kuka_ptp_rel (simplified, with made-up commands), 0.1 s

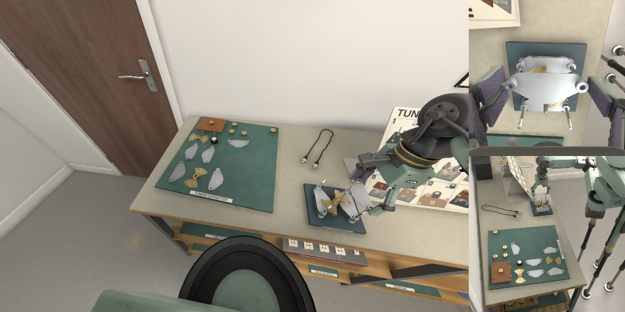R joints 109 106 -73 115 -69 98 -80, 498 -312 107, -1 0 -100, -100 1 1, 96. Torso joints 586. Base. Camera 234 12 495, 67 10 -74, 15 -99 0

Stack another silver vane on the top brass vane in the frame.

PTP_REL {A1 0.16, A2 -0.35, A3 -0.14, A4 0.30, A5 -0.34, A6 -0.29, A7 -0.22}
GRIP(88.0)
